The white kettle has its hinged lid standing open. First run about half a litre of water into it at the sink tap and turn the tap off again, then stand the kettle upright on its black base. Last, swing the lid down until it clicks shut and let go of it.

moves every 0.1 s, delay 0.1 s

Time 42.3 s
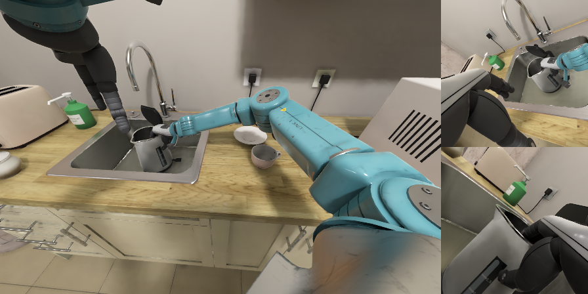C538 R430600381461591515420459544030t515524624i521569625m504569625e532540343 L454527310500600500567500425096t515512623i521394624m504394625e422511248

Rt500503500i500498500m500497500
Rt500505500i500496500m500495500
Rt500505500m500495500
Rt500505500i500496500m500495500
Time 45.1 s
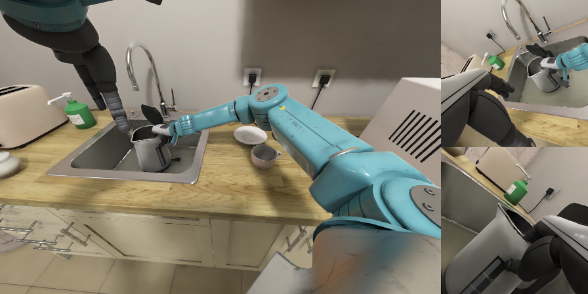C538 R430600381462591515420460544000t514542623i517556622m503555626e532539342 L454527310500600500567500425096t515512623i521394624m504394625e422511248

R500484500500500505500
R499479500500500505500
R499477500501500505500t506537477m503485490
R500477500502500505500
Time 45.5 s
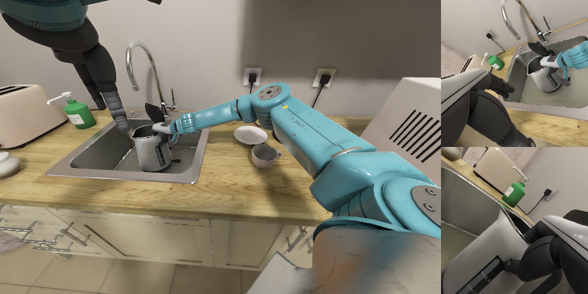C538 R431597380460591513421458545000t515541623i517555622m503552625e533538342 L454527310500600500567500425096t515512623i521394624m504394625e422510247

R501482501t504537477m502487492
hold
hold
hold
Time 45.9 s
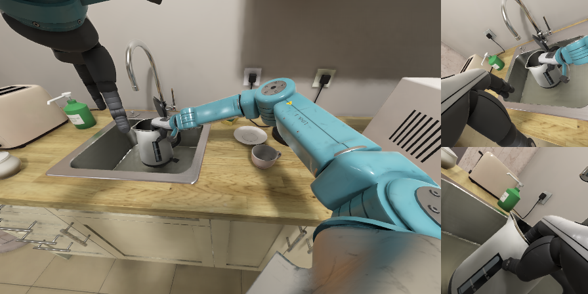C538 R430592381457589512422456545000t518541623i517555622m506550623e535536343 L454527310500600500567500425096t515512623i521394624m504394625e422510247

R500494500503499503500t500537477
hold
hold
R504492497503501501500e504499502
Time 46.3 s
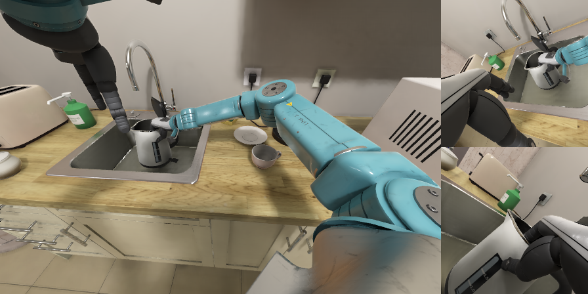C538 R430592381456589512422455544000t518540623i518555622m506550624e535537343 L454527310500600500567500425096t515512623i521394624m504394625e422510247

R509489492504503501500e513498502
R514483486504505500500e521500503
R518479482504506499500t499538477e524500503
R520477479503507499500e525494501
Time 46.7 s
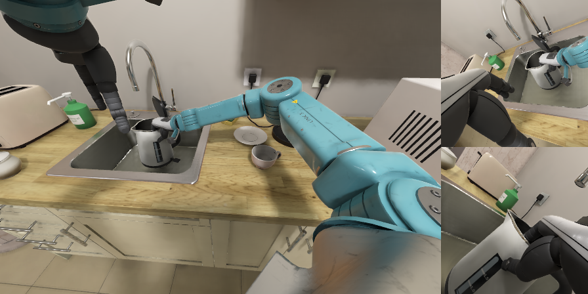C538 R433590378458589516424456547000t518540623i518555622m506550624e540535343 L454527310500600500567500425096t515512623i521394624m504394625e422511247

R520474478503507499500e520492500
R517468477503506499500e517489499
R514464477503505500500t499537477i502485493m499487491
R511461478503505501500
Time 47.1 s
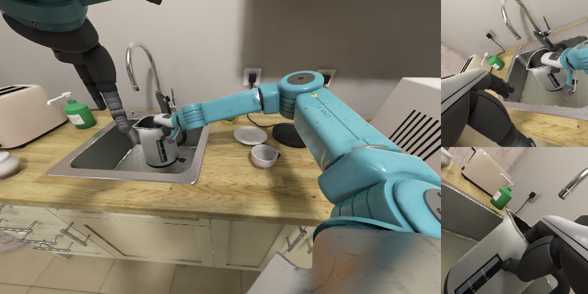C538 R442581370463591521427458554000t517540623i518555622m506550624e549530343 L454526310500600500567500425096t515512623i521394624m504394625e422510247

R510458478503505501500
R511457478503504501500t500538476m501488492e507479495
R512459480503504501500e509477493
R518460484503504501500e514481493
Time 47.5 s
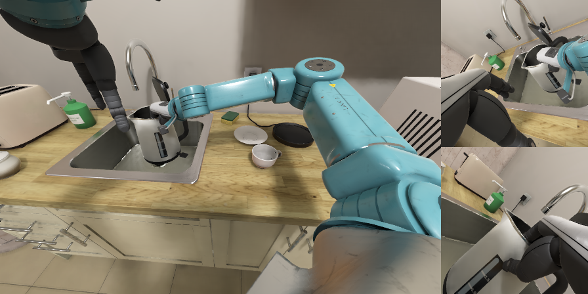C538 R447566361466591524431458559000t516540623i518555622m503551624e553523342 L454526310500600500567500425096t515512623i521394624m504394625e422510247

R524463487502504501500
R530464491502504501500t501537478
R534466494503504501500
R536467496503503502500
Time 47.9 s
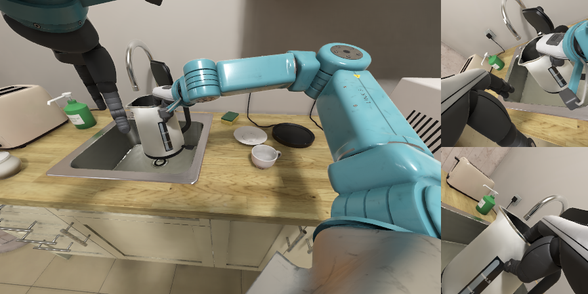C538 R456552356467591526434459563000t514540623i518555622m503553625e561518339 L454527310500600500567500425096t515512623i521394624m504394625e422511247

R538470499503504502500
R541475503503504501500
R544480508502504501500
R547486513502505501500e537515485
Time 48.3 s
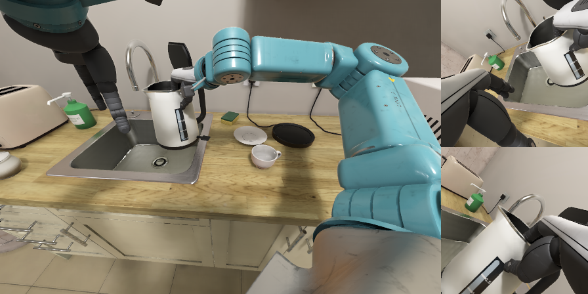C538 R472542356468591528438458566000t514541623i518555622m502553625e575519335 L454527310500600500567500425096t515512623i521394624m504394625e422511247

R550490516503505501500t502538477i502486494
R551492518503505501500
R551493519503506501500
R550493519502506501500i500489496m503485490
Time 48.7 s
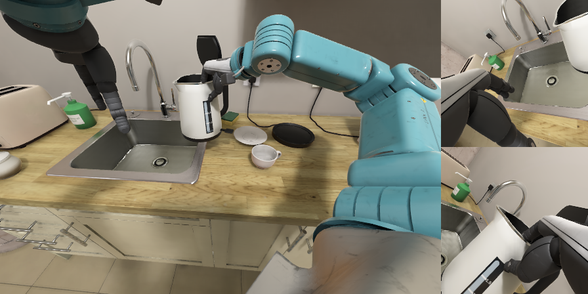C538 R493539363471591530443458571000t513540623i520555622m502553625e591528329 L454527310500600500567500425096t515512623i521394624m504394625e422511247

R550492518503505501500
R551492517503505501500
R552493516503506501500
R552494513503506501500
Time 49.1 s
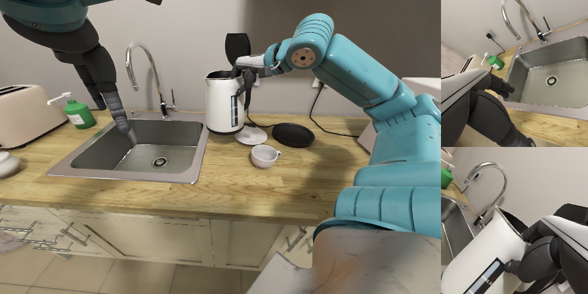C538 R514538372473591532449458575000t513541623i521555623m502554625e602539321 L454527310500600500567500425096t515512623i521394624m504394625e422511247

R552495509503506501500
R553495504503507501500
R554496500503508501500e510523481 Le499500500
R554496498503508501500
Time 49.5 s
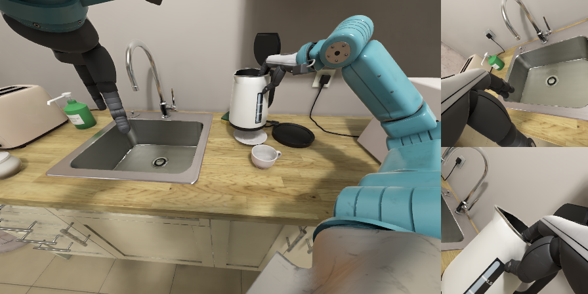C538 R537538377476591534457458580000t513541623i521555623m502554625e609549312 L454527310500600500567500425096t515512623i521394624m504394625e422511247

R553497498503507500500
R550498497503507500500
R547500497503507500500t504537477i500490496m503483489
R541505498503506500500
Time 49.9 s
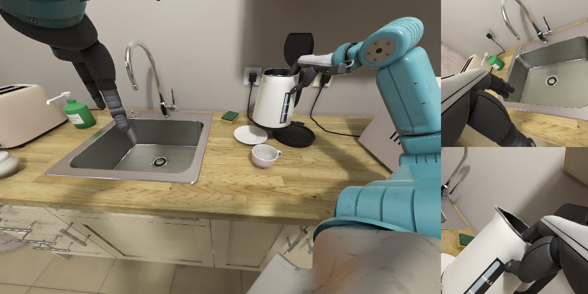C538 R560538377480591537466458584000t513541623i521555623m502554625e612557304 L454526310500600500567500425096t515512623i521394624m504394625e422510247

R535509498503505500500
R529511498503504500500
R525509498503503501500i499491497m501481488
R518506498
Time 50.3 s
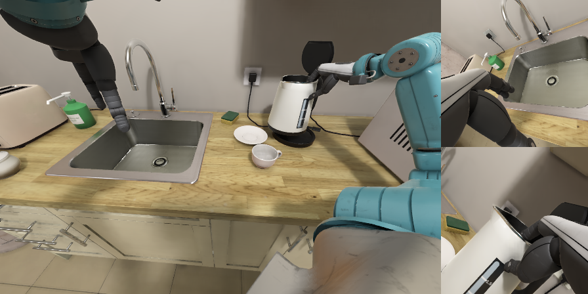C538 R576544377483591538472458587000t513540623i522555622m504554625e615563296 L454526310500600500567500425096t515512623i521394624m504394625e422510247

R512503498503501500500
R506500498
hold
hold
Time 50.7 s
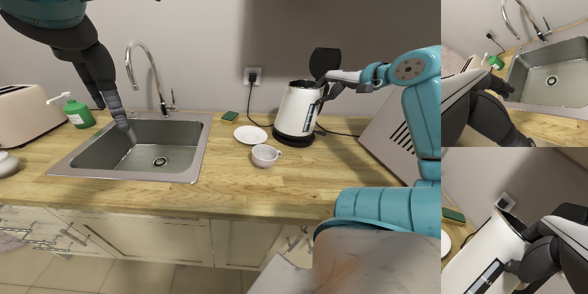C538 R582547377484591538474458587000t513541623i522555623m505554625e615566292 L454526310500600500567500425096t515512623i521394624m504394625e422510247

R499494499
Rt505538477m501481487
R501496499504500500500
R504497500
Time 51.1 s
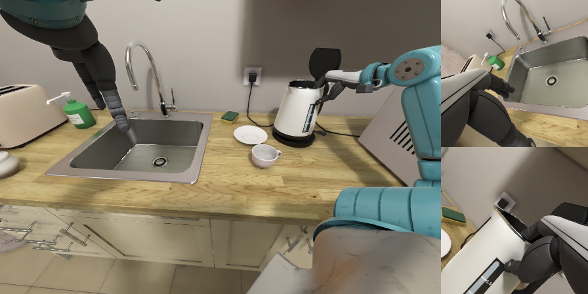C538 R582547378484591538474458587000t513541623i522555623m504554625e615566292 L454526310500600500567500425096t515512623i521394624m504394625e422510247

R507499500504500500500
R509501500504500501500
R508503500505500501500
R505503500
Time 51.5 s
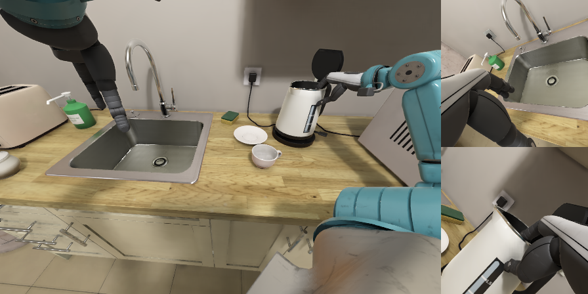C538 R584549378483590540474457587000t514541623i521555623m504553625e615567291 L454526310500600500567500425096t515512623i521394624m504394625e422510247

R502502499e497506497
R501502499e497506498
R500500498e498504498
R500500498e499503498
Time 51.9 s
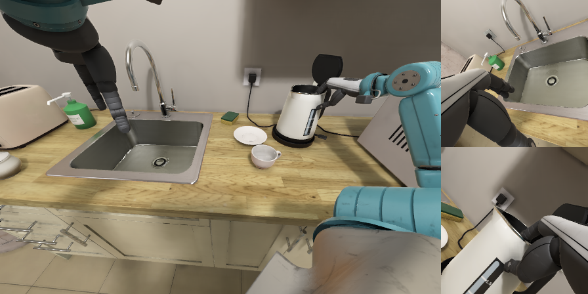C538 R586553379483590541474456586000t514541623i521555623m504553625e614570289 L454527310500600500567500425096t515512623i521394624m504394625e422510247

Re499502499
hold
hold
Rt506538477
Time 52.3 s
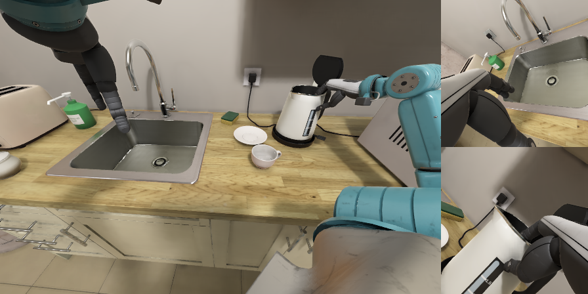C538 R586554379483590541474456586000t514541623i521555623m504553625e614571289 L454527310500600500567500425096t515512623i521394624m504394625e422510247

R499500499500500500500t504530485i499493498m501485491
Rt501511496i500498499m500495497
R499499499t499499500i500501500m499500500
Rt499499500m498501500
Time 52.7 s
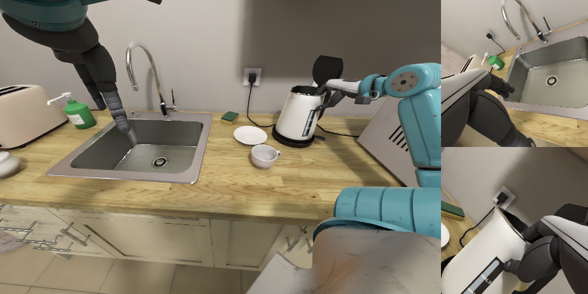C538 R586554379483590539474457587000t515540623i521556623m506554625e614570289 L454527310500600500567500425096t515512623i521394624m504394625e422510247

Rt499499499i500501500m500502499
Rt500499499i500502500m500502499
Rt500494500i500507501m500507500
Rt501486501i500516502m500513500
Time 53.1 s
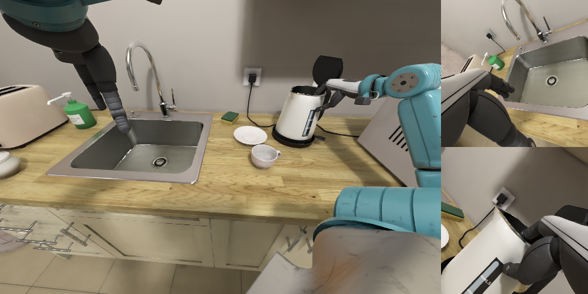C538 R586553379483590541474456586006t514537623i521558623m504557625e614570289 L454527310500600500567500425096t515512623i521394624m504394625e422510247

Rt501489501m500511500
Ri500507501m500506500
Ri500500501
Ri500497500
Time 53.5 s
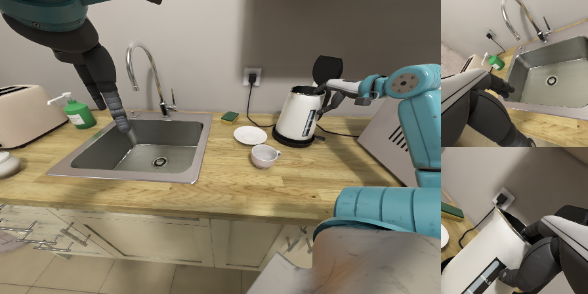C538 R586553379483590541474456586030t515526624i521573625m504568625e614570289 L454527310500600500567500425096t515512623i521394624m504394625e422510248

Ri500496500
hold
hold
hold
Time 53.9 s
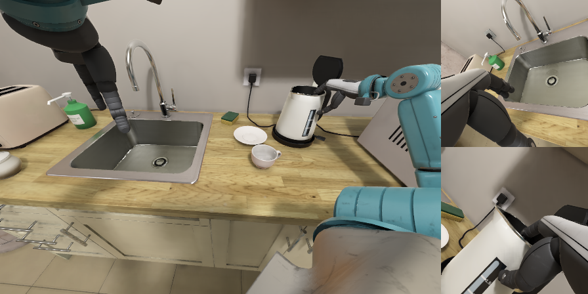C538 R586553379483590541474456586029t515525624i521569625m504569625e614570289 L454527310500600500567500425096t515512623i521394624m504394625e422510247

R500499500
R500495500
R501490501501498501500
R501483502501497502500
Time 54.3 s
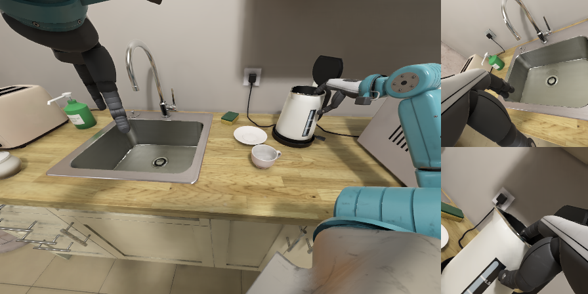C538 R586553379483590541474456586029t515525624i521569625m504569625e615570289 L454527310500600500567500425096t515512623i521394624m504394625e422510247

R501476502502497503500e499492513
R502470501505499503500e498493513
R504466500507501502500t500502500i500498500m500497500e499493510
R509464496508504500500t500504500i500495500m500495500e500491508
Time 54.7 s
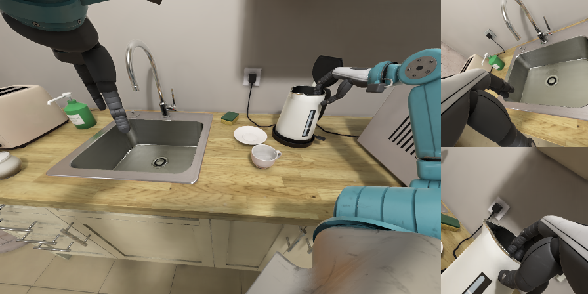C538 R586543380478587544473452583029t515525624i521569625m504569625e614567294 L454527310500600500567500425096t515512623i521394624m504394625e422510247

R515464493507508499500e501491506
R520466490505511498500t500504500i500495500m500495500e501491506
R522470489503512498500t500503500i500495500m500495500
R519476491502510498500t500503500i500495500m500495500
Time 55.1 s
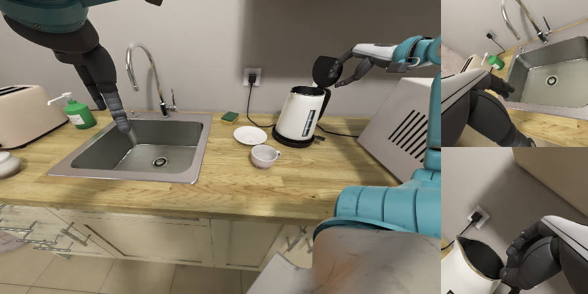C538 R592528378484583554481444581020t515529624i521563625m504563625e614563297 L454527310500600500567500425096t515512623i521394624m504394625e422510248

R514484494501508498500t500503500i500495500m500495500
R508492497t500504500i500495500m500495500
Rt500504500i500495500m500495500
Rt500504500i500494500m500495500
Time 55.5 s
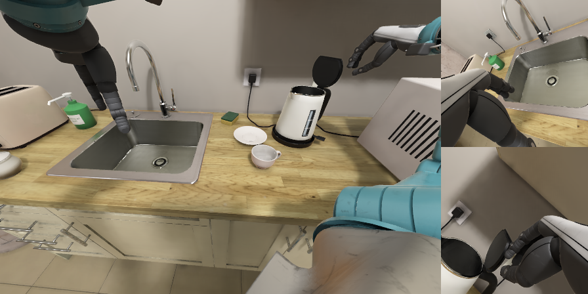C538 R599521375492582557489443581010t515533624i521557626m504557625e615560298 L454527310500600500567500425096t515512623i521394624m504394625e422510248

Rt500504500i500494500m500495500
R500500501t500504501
R506499505t500504500
R512498512t500505500
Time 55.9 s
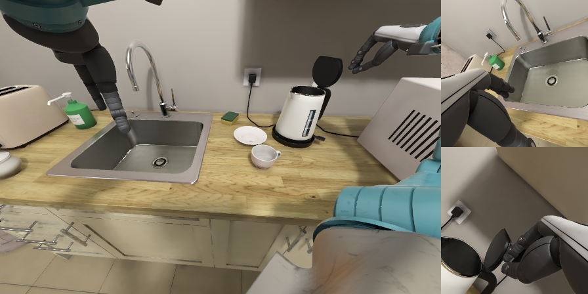C538 R599521375492582557489443581000t515537624i522551626m504551625e615559298 L454527310500600500567500425096t515512623i521394624m504394625e422510248

R516497520t500505498i499497498m500498499
R517496527t502518493i498488495m501494497
R510497530t503522490i498485493m501493496
R499499530t502513495i499490496m500497498
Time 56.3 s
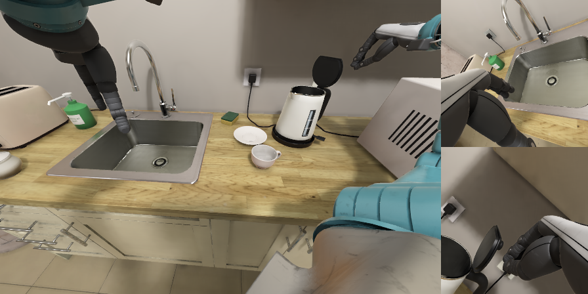C538 R605519383492582557489443581000t515541624i521550625m504549625e614556301 L454527310500600500567500425096t515512623i521394624m504394625e422510248

R488500522t501504499i500496498m499500500e496495509
R480501512t501500500i499499500m500501501e497499506
R473503501501501500500t501500499e499505500
R468507494
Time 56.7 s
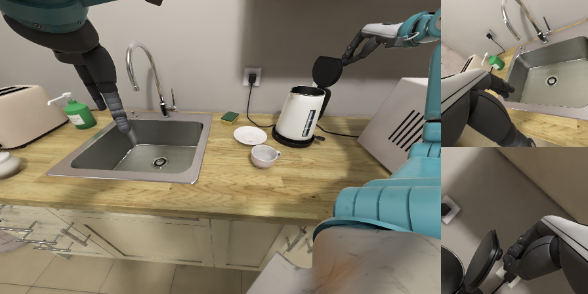C538 R601519393492582557489443581000t515542624i522551626m504549625e613553305 L454527310500600500567500425096t515512623i521394624m504394625e422510248

R465512489t500502499
R465519488i500498499
R468524489
R473528490
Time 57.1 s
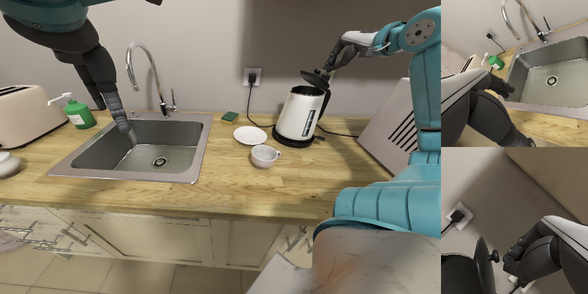C538 R587524389493582557490442581000t514540623i521550625m504549625e614556302 L454527310500600500567500425096t515512623i521394624m504394625e422510248

R481528492e502513487
R488525495t501503499e500514490
R494522498i500501500
R498520499
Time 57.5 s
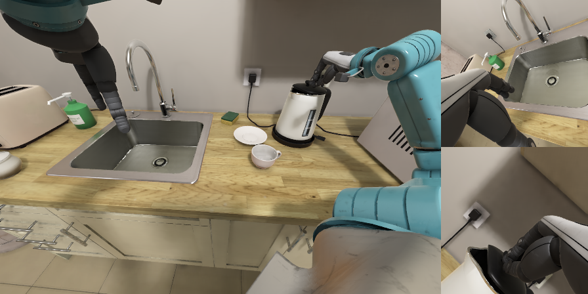C538 R578536385493582557489442581000t514539624i521548625m504549625e615562296 L454527310500600500567500425096t515512623i521394624m504394625e422510248

R499520500t502508497i500497498m500498498
R499523503t504520491i499486493m501491495
R499524505t507530482i497476485m501485491
R500525506t508530481i499473484m501482491
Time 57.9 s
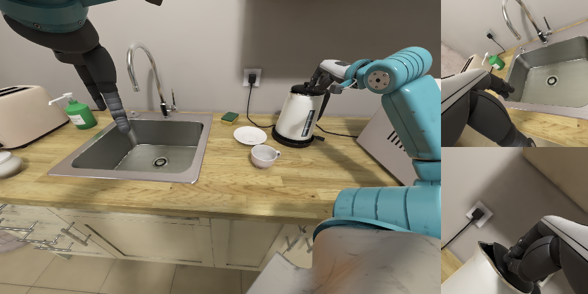C538 R577539385492580560489439579000t512547620i519550625m504553625e616565294 L454527310500600500567500425096t515512623i521394624m504394625e422511249

Rt509526485i501476486m501483492
Rt508521490i499480490m500484494
R503524507t507516493i498484492m501486495
Rt506512496i498487494m501487496
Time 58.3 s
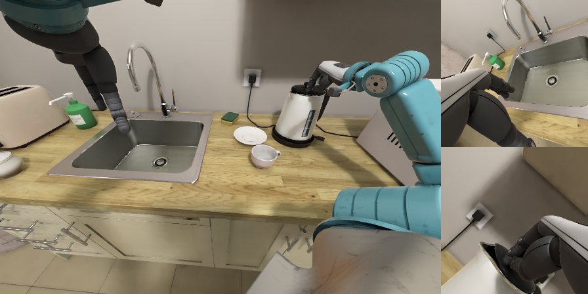C538 R577539385492579561489438578000t511550620i521546624m504554625e616565293 L454527310500600500567500425096t515512623i521394624m504394625e422511249

Rt505507498i498490496m498488496
Rt504502499i498494497m500490497
Rt504497501i500497499m500492498
R505519508t506497502
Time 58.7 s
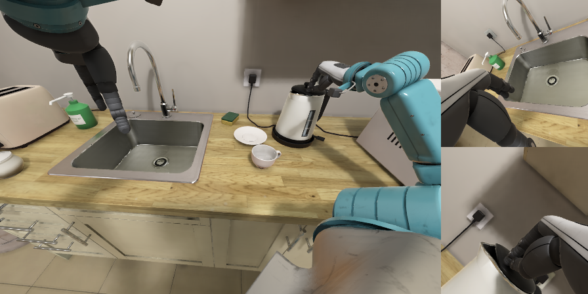C538 R577539384492578562489438578000t510549620i519546624m503555626e616565293 L454527310500600500567500425096t515512623i521394624m504394625e422511249

R504512507
R504502507
R504490506e497491515
R503478502i499500500m501495498
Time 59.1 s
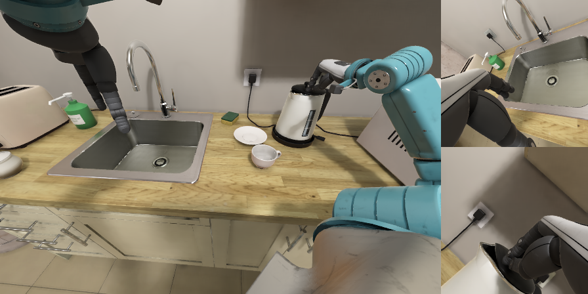C538 R577539384492581559489441580000t511548621i521546624m503553626e616563294 L454527310500600500567500425096t515512623i521394624m504394625e422510248

R501469495i500501500
R501471485t504495501i500506501m501500498
R503477477t504487502i501514502m500507498
R504483468t504482502i501517501m500510498
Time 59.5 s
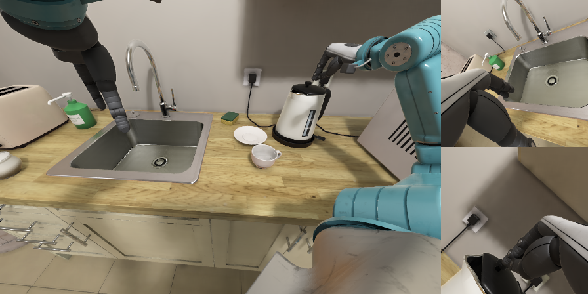C538 R578528382492582557489442581000t511546622i521546624m504553627e615559299 L454526310500600500567500425096t515512623i521394624m504394625e422510248

R505486462t504483503i501518501m500511500e500504497
R505488461i500510500e499504499
R504490464
R503493471m500501500
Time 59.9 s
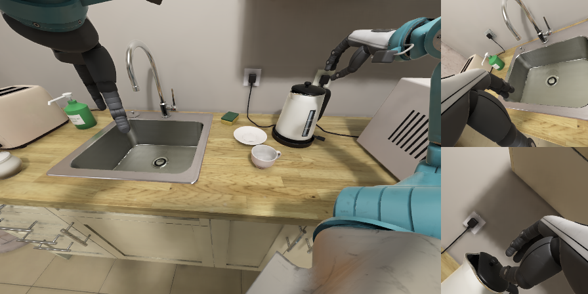C538 R580522367492581558490442581020t515529624i522564626m504565625e615560298 L454527310500600500567500425096t515512623i521394624m504394625e422510248

R503495480
R502497490e503497495
Re502498497
hold
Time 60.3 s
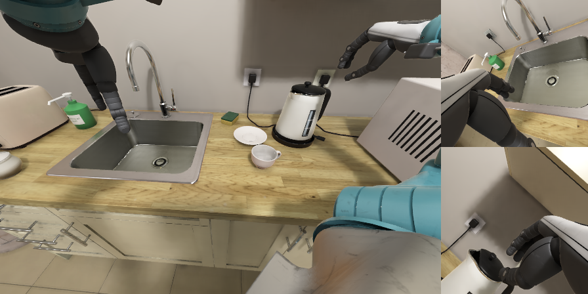C538 R581519358492581558490442581023t515528624i521565626m504566625e615559297 L454527310500600500567500425096t515512623i521394624m504394625e422510248

hold
R500501500
hold
hold
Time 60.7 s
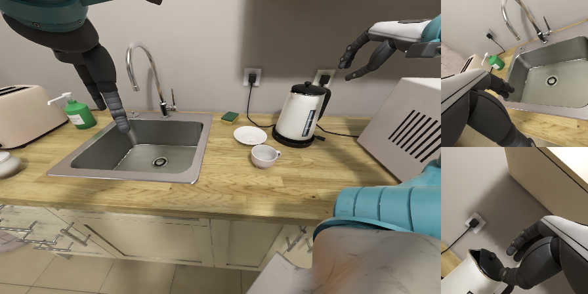C538 R581519358492582557490442581023t515528624i521565626m504566625e615559297 L454527310500600500567500425096t515512623i521394624m504394625e422510248

hold
hold
hold
hold
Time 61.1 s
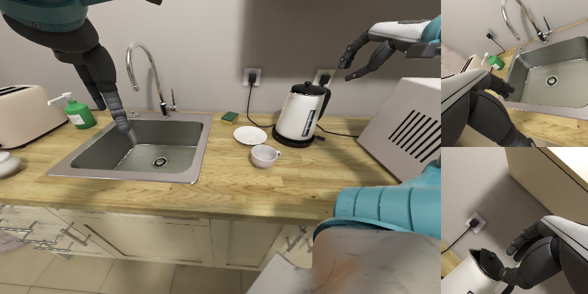C538 R581519358492582557490442581023t515528624i521565626m504566625e616559297 L454527310500600500567500425096t515512623i521394624m504394625e422510248

hold
hold
hold
hold
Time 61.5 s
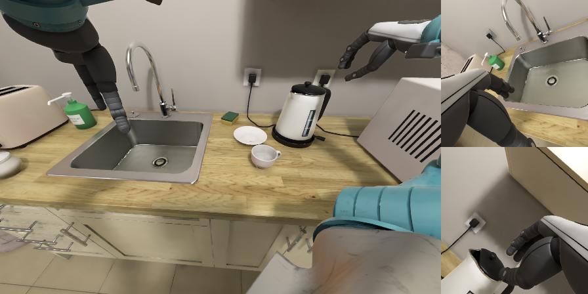C538 R581519358492582557490442581023t515528624i521565626m504566625e616559297 L454527310500600500567500425096t515512623i521394624m504394625e422510248

done
